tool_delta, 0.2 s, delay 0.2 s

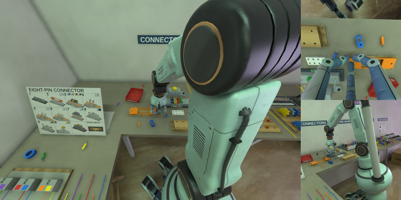R 47 510 401, 0 100 -1, -86 0 50, 9, tips 0 -12 147, 11 6 147, -11 6 146. Base. Head -45 45. Camera 609, 0 71 71, 100 0 0

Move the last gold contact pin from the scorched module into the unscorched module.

R397488500501499516501t500500500i500500499m499500500 B500500500
